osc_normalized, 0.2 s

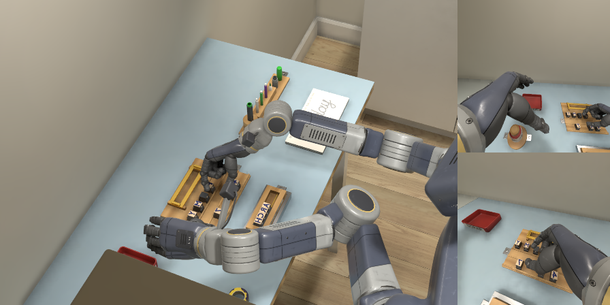R 655 -68 73, -9 57 -82, 99 14 -1, 15, tips 15 26 124, 16 68 126, 6 44 73, -10 41 66, -22 39 59. L 559 174 291, 39 -51 -77, -87 -47 -13, 96, tips 15 12 123, 21 -106 124, 4 -106 125, -13 -107 122, -28 -104 102. Camera -46 810 1545, 38 -52 -77, -84 -53 -6

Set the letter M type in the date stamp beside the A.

[0.154, 0.071, -0.059, 0.000, 0.000, 0.000, 0.69, 0.000, 0.000, 0.000, 0.000, 0.000, 0.000, -0.001, -0.008, 0.007, 0.000, 0.000, 0.000, 0.000, 0.000, 0.000, 0.000, 0.000, 0.000, 0.000, 0.000, 0.000, -1.00, 0.000, 0.000, 0.000, 0.000, 0.000, 0.000, 0.000, 0.000, 0.000, 0.000, 0.000, 0.000, 0.000, 0.000, 0.000]
